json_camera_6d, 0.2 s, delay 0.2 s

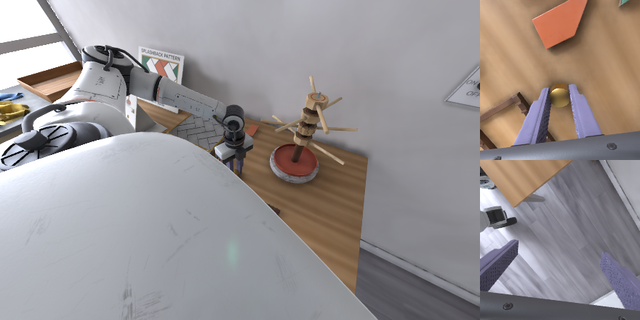R 449 181 195, 0 66 75, 96 -20 18, 128. L -19 53 669, 0 66 75, 80 -45 40, 29. Base. Head 53 49. Camera 556, 0 -66 -75
{"right": {"position": [0.449, 0.181, 0.195], "rotation": [-0.265, -0.724, 0.637, 0.964, -0.198, 0.176], "gripper": 0.128}, "left": {"position": [-0.019, 0.053, 0.669], "rotation": [-0.601, -0.599, 0.528, 0.799, -0.447, 0.402], "gripper": 0.029}, "base": [0.000, 0.000, 0.000], "head": [0.920, 0.849]}

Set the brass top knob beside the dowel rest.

{"right": {"position": [0.449, 0.181, 0.195], "rotation": [-0.264, -0.724, 0.637, 0.965, -0.197, 0.175], "gripper": 0.128}, "left": {"position": [-0.019, 0.054, 0.671], "rotation": [-0.602, -0.597, 0.530, 0.799, -0.451, 0.398], "gripper": 0.051}, "base": [0.000, 0.000, 0.000], "head": [0.919, 0.849]}
